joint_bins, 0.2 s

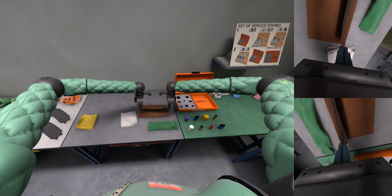R joints 81 50 -106 105 85 -74 -26, 696 -254 906, -14 0 -99, 98 -12 -14, 2. L joints 80 26 -104 97 87 -76 -19, 705 0 908, -17 0 -99, -99 2 17, 2. Torso joints 818. Base. Head -5 44. Camera 148 -10 1580, 71 -6 -70, -9 -100 0

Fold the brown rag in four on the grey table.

126 123 129 116 136 124 123 3 124 124 131 113 140 123 114 1 128 128 128 128 128 128
